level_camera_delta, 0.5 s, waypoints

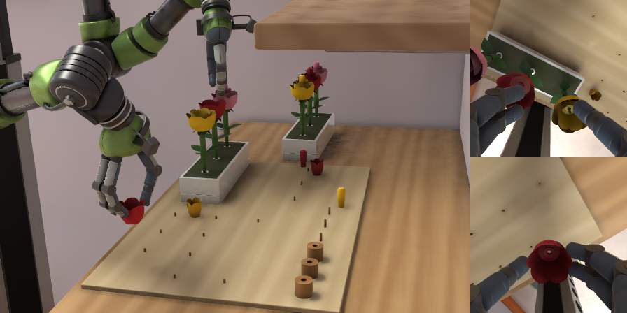R -188 424 1034, 0 100 -1, -68 0 -73, 38, tips 0 -28 145, 12 26 146, -12 27 147. L -44 300 1374, 0 100 2, 11 2 -99, 51, tips 0 35 145, 12 -33 146, -12 -34 147. Base. Camera 546, -1 32 95, 100 4 0

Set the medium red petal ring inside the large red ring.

R552401675501450500485t500503499i500498500m500497499 L617551637499447499501t500501500i500499500m500499500 B500500500
